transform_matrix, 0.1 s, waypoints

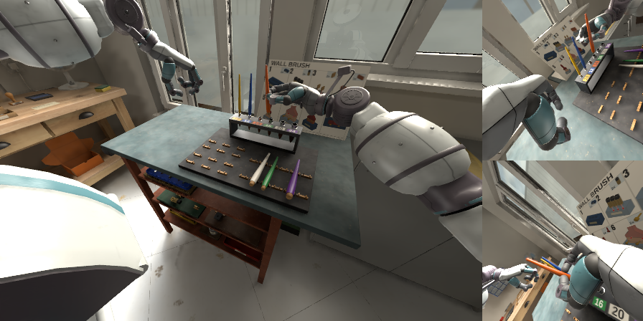R 688 407 204, -71 70 -12, 70 71 -2, 0, tips 24 43 133, 27 70 135, 9 56 80. L 522 652 188, -1 -1 -100, -98 17 1, 9, tips 24 -37 133, 27 -78 135, 9 -54 93. Camera 240 61 388, 53 55 -64, 72 -69 0
right matrix: -0.076 0.703 -0.707 0.688 0.099 0.711 0.696 0.407 0.992 -0.018 -0.124 0.204; gripper: 0.000; thumb: 0.024 0.043 0.133; index: 0.027 0.070 0.135; middle: 0.009 0.056 0.080
left matrix: -0.174 -0.985 -0.007 0.522 -0.985 0.174 -0.006 0.652 0.007 0.006 -1.000 0.188; gripper: 0.009; thumb: 0.024 -0.037 0.133; index: 0.027 -0.078 0.135; middle: 0.009 -0.054 0.093

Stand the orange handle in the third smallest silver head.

right matrix: 0.026 0.743 -0.668 0.698 0.076 0.665 0.743 0.427 0.997 -0.070 -0.039 0.201; thumb: 0.025 0.044 0.132; index: 0.028 0.069 0.133; middle: 0.009 0.055 0.081
